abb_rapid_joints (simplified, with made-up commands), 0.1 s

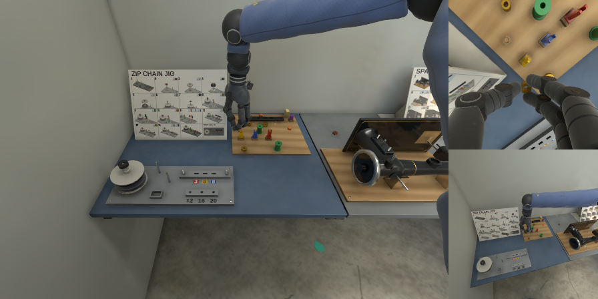R joints 114 26 -117 95 -72 21 -59, 813 -119 108, -1 1 -100, -80 -60 1, 4, tips 0 -14 176, 15 13 178, -15 11 178. Torso joints 554. Base. Head -5 43. Camera 140 -13 595, 73 -6 -68, -9 -100 0
MoveAbsJ [114.2,25.6,-117.3,95.2,-71.8,20.7,-59.1], v10, fine, tool0;
g_MoveTo 3.8;
Set_thumb [0.0,-14.3,176.2];
Set_index [15.2,13.5,177.8];
Set_middle [-15.2,10.6,177.6];
Set_torso [554.2];
Set_base [0.0,0.0,0.0];
Set_head [-5.2,42.6];

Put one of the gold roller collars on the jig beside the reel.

MoveAbsJ [115.3,22.3,-116.9,97.5,-70.2,22.0,-47.8], v400, fine, tool0;
g_MoveTo 0.0;
Set_thumb [0.0,-8.8,174.0];
Set_index [15.2,9.2,176.2];
Set_middle [-15.2,6.5,175.9];
Set_torso [553.2];
Set_base [0.0,-0.1,0.0];
Set_head [-5.1,42.7];
